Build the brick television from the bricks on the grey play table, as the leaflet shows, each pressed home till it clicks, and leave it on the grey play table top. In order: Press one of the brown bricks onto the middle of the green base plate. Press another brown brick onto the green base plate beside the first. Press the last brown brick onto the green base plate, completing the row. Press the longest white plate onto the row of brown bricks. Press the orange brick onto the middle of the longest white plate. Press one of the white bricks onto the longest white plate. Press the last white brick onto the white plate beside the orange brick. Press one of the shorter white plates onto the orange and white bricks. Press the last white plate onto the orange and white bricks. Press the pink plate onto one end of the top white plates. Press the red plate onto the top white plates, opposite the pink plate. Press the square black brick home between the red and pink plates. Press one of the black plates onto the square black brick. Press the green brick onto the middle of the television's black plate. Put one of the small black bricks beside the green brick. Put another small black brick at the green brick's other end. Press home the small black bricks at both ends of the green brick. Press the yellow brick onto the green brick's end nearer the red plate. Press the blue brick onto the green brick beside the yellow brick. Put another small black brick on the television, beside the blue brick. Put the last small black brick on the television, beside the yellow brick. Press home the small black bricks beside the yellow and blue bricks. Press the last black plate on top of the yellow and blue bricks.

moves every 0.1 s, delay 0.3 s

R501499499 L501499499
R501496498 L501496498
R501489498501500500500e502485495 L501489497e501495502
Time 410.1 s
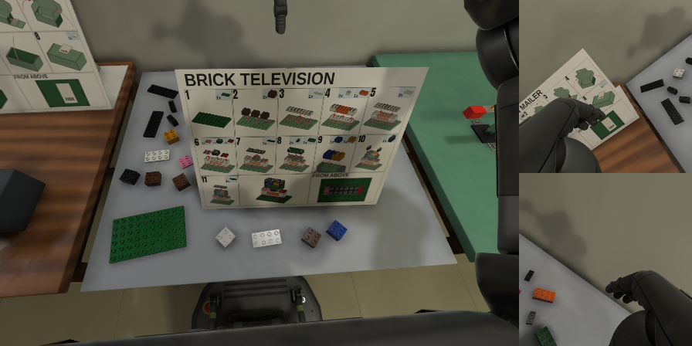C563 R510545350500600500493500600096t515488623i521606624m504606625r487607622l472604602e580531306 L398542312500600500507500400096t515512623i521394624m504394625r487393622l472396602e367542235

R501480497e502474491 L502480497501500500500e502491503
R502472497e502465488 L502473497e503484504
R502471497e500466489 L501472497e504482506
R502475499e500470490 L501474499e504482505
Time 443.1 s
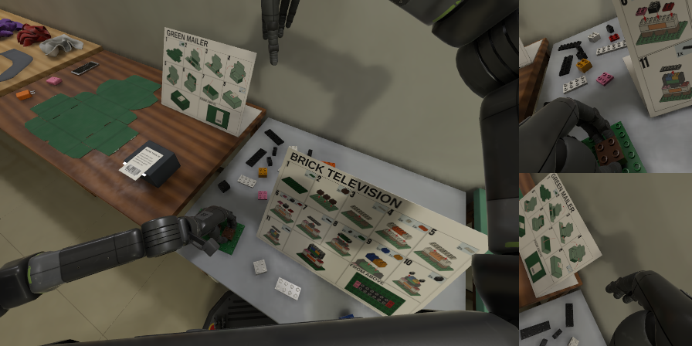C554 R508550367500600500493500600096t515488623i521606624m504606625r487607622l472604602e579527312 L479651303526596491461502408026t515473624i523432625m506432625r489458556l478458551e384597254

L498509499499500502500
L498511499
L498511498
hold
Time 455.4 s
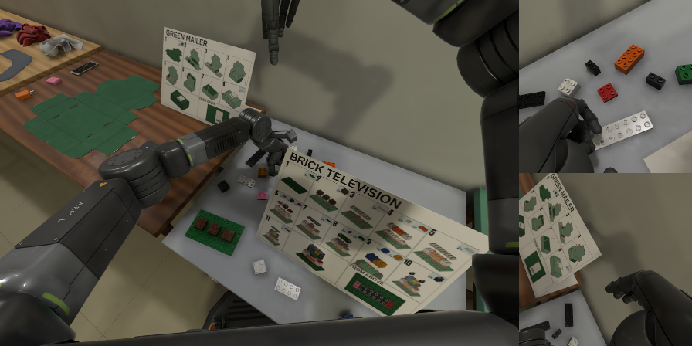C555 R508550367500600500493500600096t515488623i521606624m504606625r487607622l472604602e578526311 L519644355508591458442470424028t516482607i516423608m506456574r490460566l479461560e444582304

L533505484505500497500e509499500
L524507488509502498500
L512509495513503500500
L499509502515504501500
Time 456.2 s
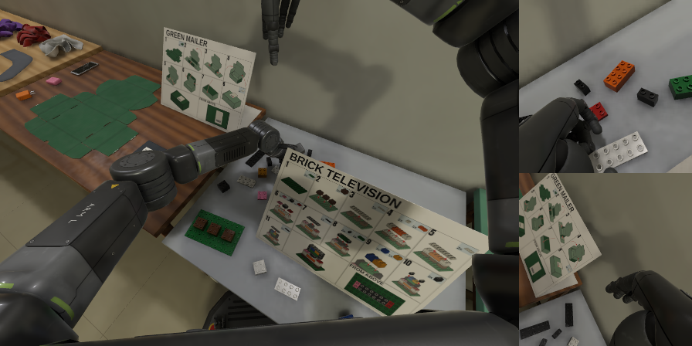C555 R508550367500600500493500600096t515488623i521606624m504606625r487607622l472604602e578527311 L530650354513595472436486424028t516482607i516423608m506456574r490460566l479461560e447583303

hold
L499499499
L499504500
L499514500
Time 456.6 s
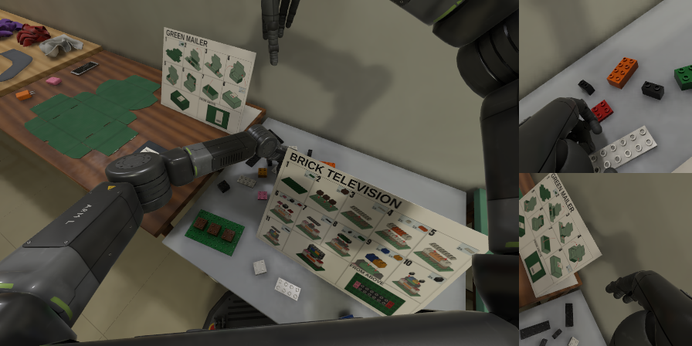C555 R508550367500600500493500600096t515488623i521606624m504606625r487607622l472604602e578527311 L528651356511597479434492425028t516482607i516423608m506456574r490460566l479461560e445584303

L500520500
L500519499
L499513499
L499507499
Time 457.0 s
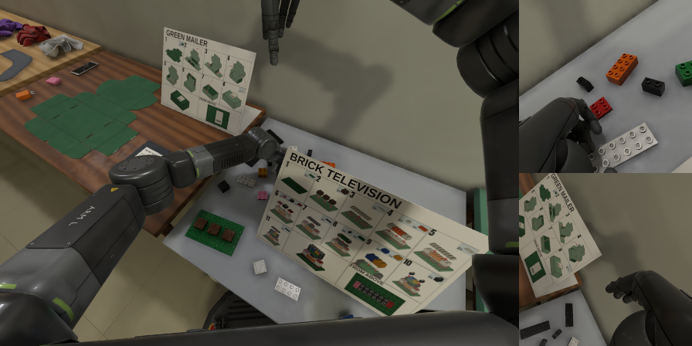C555 R508550367500600500493500600096t515488623i521606624m504606625r487607622l472604602e578526311 L528655356511597479434491425028t516482607i516423608m506456574r490460566l479461560e446585302

L499504499t501494500i501506500
Lt502489500i501511501
L498503498499500501500t501489500i501511501
Lt501493500i501510501
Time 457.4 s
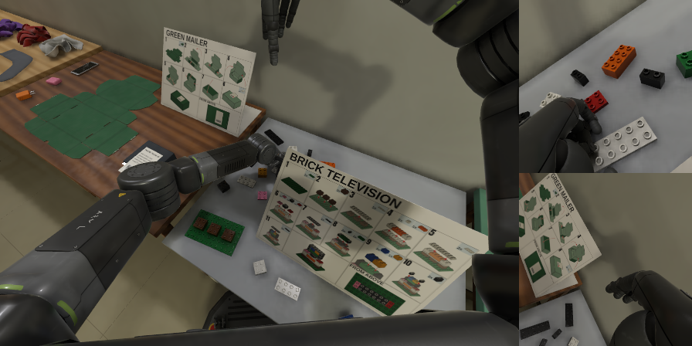C554 R508550367500600500493500600096t515488623i521606624m504606625r487607622l472604602e578527311 L528660357512597480434492425027t516482607i516424607m506456574r490460566l479461560e449589301

Lt499504499i500501499l500500499
Lt500501498i501504498m500500498r500500498l500500498
Lt500497497i501506497m500500497r500500497l501500497
Lt500494498i501506498m500500497r500500497
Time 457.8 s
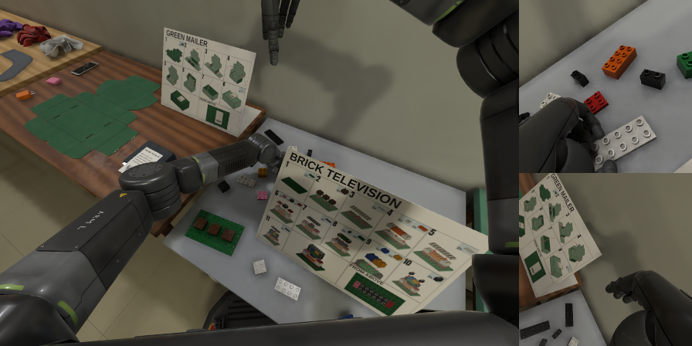C554 R508550367500600500493500600096t515488623i521606624m504606625r487607622l472604602e578527311 L529660357512597480434492425016t517474608i517432608m506457574r490460566l479461560e449589301

Lt500491497i501509498m500500497r500500497l501499497
Lm500500497r500500497
L498500498m500500497r500500497l500500498
L498497498m500500497r500500497l500500498
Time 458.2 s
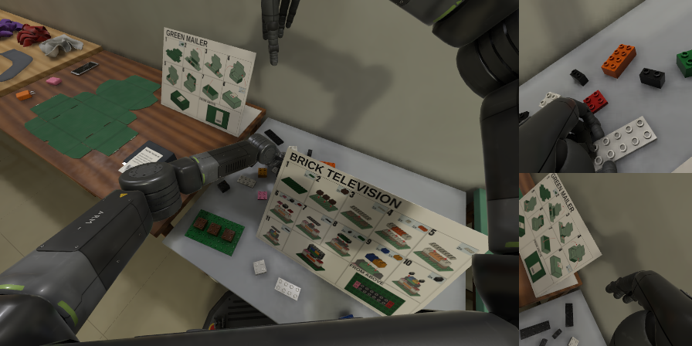C554 R508550367500600500493500600096t515488623i521606624m504606625r487607622l472604602e578527311 L529660357511597479434492425016t517475606i518433606m506456571r490460563l479461557e450589301

L497486499
L495471501499499500500t500494498i501509497m500500497r500499497l500499498
L482464509497498496500t500497499i501506498l500499498
L459473518494498492500t500498499i501505498m500499497
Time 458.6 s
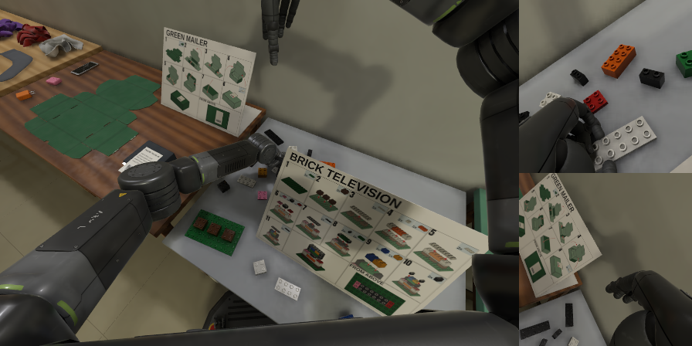C555 R508550367500600500493501600096t515488623i521606624m504606625r487607622l472604602e578527311 L528659356511597479435491425016t517475606i517433608m506456567r490460559l479460554e449588300

L439485521493498491500r500498499l500499499
L431493513494498493500
L432496497e446502488
L436497480501500501500e437498482
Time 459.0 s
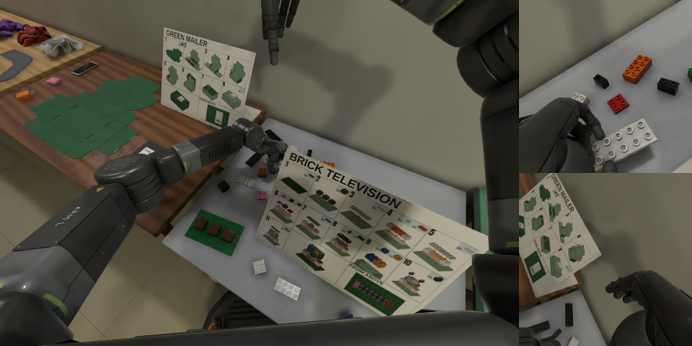C554 R508550367500600500493500600096t515488623i521606624m504606625r487607622l472604602e578526311 L518648362518595474436491424016t517475607i517433608m506456564r490459557l478459552e440585302

L442497464504501504500e433494475
L448496452505500507500t500497498i501506497r499499500
L457495444504498507500t500496498i501507497
L465492438503495506500t500494498i501508497
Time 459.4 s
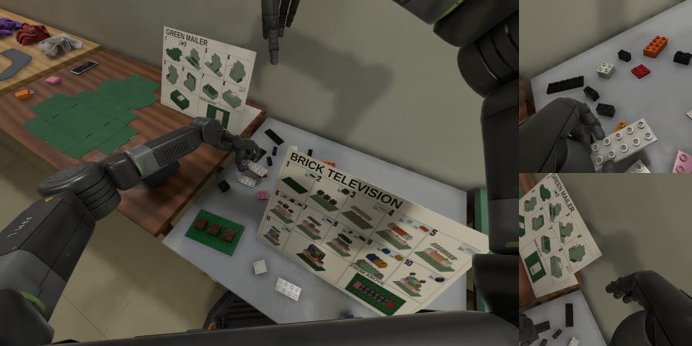C555 R508550367500600499493501600096t515488623i521606624m504606625r487607622l472604602e579526311 L492647359521594473436492423016t517475607i517433608m506455563r490458556l478458551e419585297

L473490435502492504500t500493497i502509496
L479488433501489502500i502510496r500500499
L485491434499487500500
L490498439498486498500
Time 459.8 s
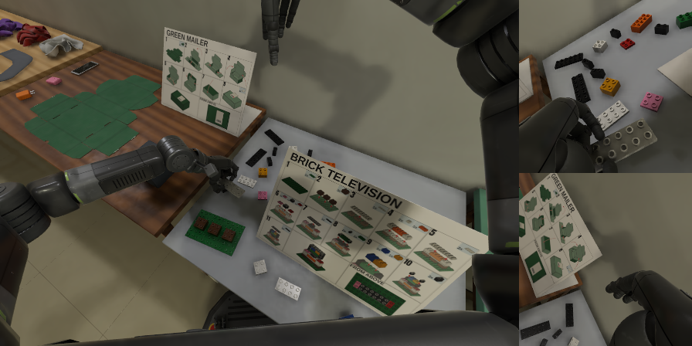C554 R508550367500600500493500600096t515488623i521606624m504606625r487607622l472604602e579527311 L475645337514597480441491420016t518475607i517433608m506455563r490457556l478458551e395582283

L495509452498489497500
L499521469498492498500
L501521485499496499500
L501512495t500495497i501507497
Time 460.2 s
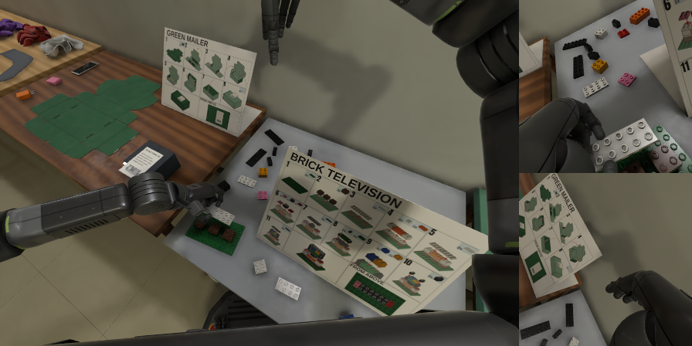C554 R508550367500600500493500600096t515488623i521606624m504606625r487607622l472604602e579527312 L469643312518597482456491411016t518475607i518433608m506455563r490457556l478458551e380581266

L501502499t499498498i500505498
hold
hold
L501499499r500500501
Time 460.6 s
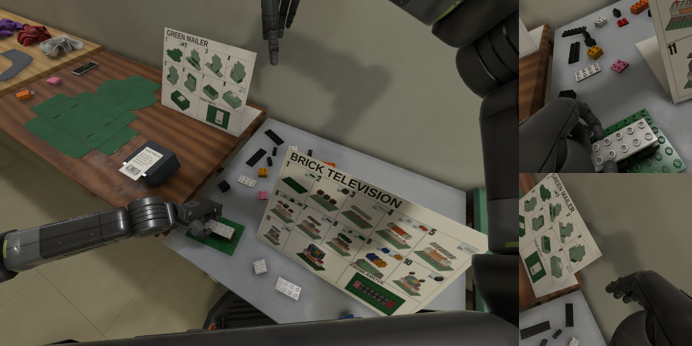C554 R508550367500600499493501600096t515488623i521606624m504606625r487607622l472604602e579527311 L469649307520596482461491409016t518475607i518433608m506455563r490457556l478458551e379585259

hold
L502500500
hold
hold
hold
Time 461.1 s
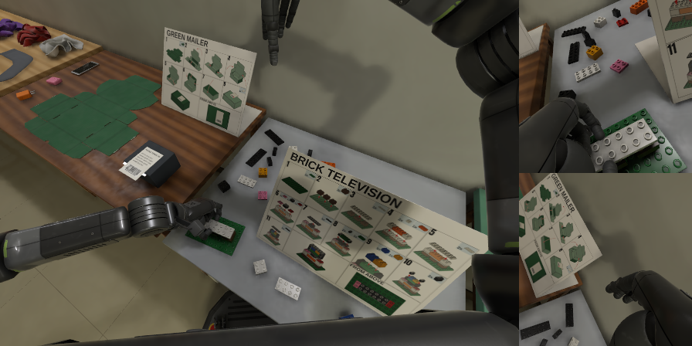C554 R508550367500600500493500600096t515488623i521606624m504606625r487607622l472604602e579527312 L469649307520596482460491409016t517475607i517433608m506455563r490457557l478458551e379585260

L501502498500500497500
L500506497499500495500
L500506498
L500504499
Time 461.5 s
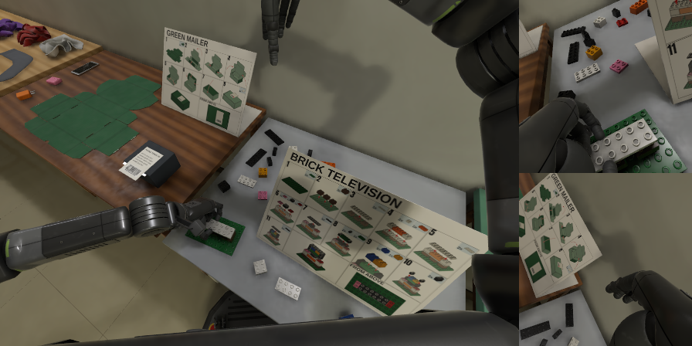C554 R508550367500600500493500600096t515488623i521606624m504606625r487607622l472604602e579527311 L469650307520596482460491409016t517475607i517433608m506455563r490457557l478458551e379586260

L501502499
L501502499
hold
hold
